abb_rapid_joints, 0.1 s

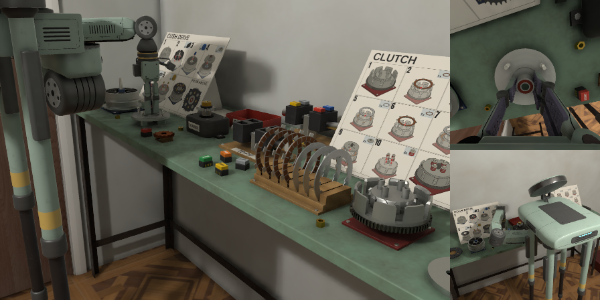R joints -101 105 75 128 68 92 -14, 522 200 56, 0 0 -100, -26 -97 0, 30. Torso joints 591. Base. Camera -90 -1032 356, 57 76 -31, 81 -59 1
MoveAbsJ [-101.5,105.5,74.6,127.7,68.4,92.0,-13.7], vmax, fine, tool0;
g_MoveTo 30.5;
Set_torso [591.3];
Set_base [0.0,0.0,0.0];

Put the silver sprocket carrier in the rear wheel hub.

MoveAbsJ [-101.6,106.6,72.2,126.4,66.1,93.5,-13.2], vmax, fine, tool0;
g_MoveTo 0.4;
